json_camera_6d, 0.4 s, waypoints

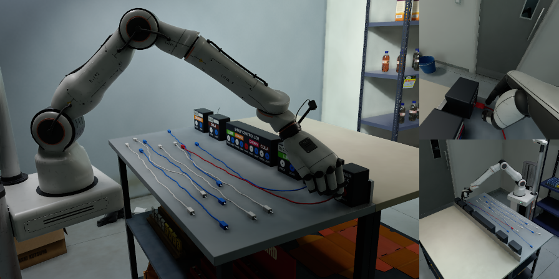R 341 146 1038, 38 82 43, 37 29 -88, 6, tips 18 48 177, 22 87 179, 9 62 95, -14 57 86, -31 56 77. Base. Camera 492, -4 -96 -28
{"arm": {"position": [0.341, 0.146, 1.038], "rotation": [0.848, -0.491, 0.199, 0.374, 0.289, -0.881], "gripper": 0.006, "thumb": [0.018, 0.048, 0.177], "index": [0.022, 0.087, 0.179], "middle": [0.009, 0.062, 0.095], "ring": [-0.014, 0.057, 0.086], "little": [-0.031, 0.056, 0.077]}, "base": [0.000, 0.000, 0.000]}

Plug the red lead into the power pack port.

{"arm": {"position": [0.340, 0.154, 1.040], "rotation": [0.849, -0.489, 0.199, 0.374, 0.290, -0.881], "gripper": 0.005, "thumb": [0.020, 0.047, 0.177], "index": [0.022, 0.085, 0.179], "middle": [0.009, 0.062, 0.102], "ring": [-0.014, 0.057, 0.093], "little": [-0.030, 0.057, 0.080]}, "base": [0.000, 0.000, 0.000]}
